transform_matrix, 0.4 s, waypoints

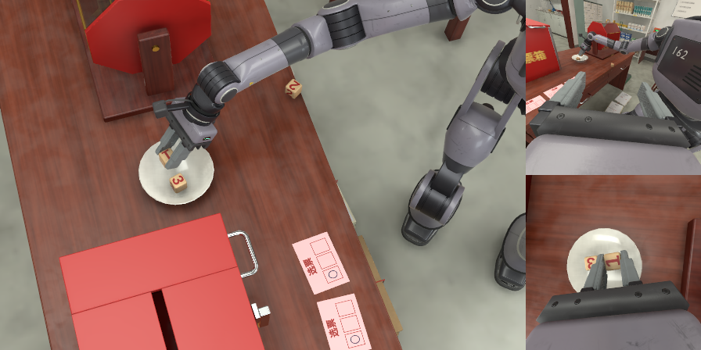R 527 -684 816, 49 -28 -83, -49 -87 0, 27. L 435 105 1062, -26 -96 -14, -96 27 -5, 94. Camera 1105 -248 2222, -40 -16 -90, -46 89 4
right matrix: 0.720 -0.492 0.490 0.527 -0.406 -0.871 -0.278 -0.684 0.563 0.001 -0.826 0.816; gripper: 0.027
left matrix: -0.083 -0.963 -0.257 0.435 -0.118 0.266 -0.957 0.105 0.990 -0.049 -0.135 1.062; gripper: 0.094

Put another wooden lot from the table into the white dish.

right matrix: 0.713 -0.499 0.492 0.531 -0.408 -0.867 -0.287 -0.686 0.570 0.004 -0.822 0.789; gripper: 0.000
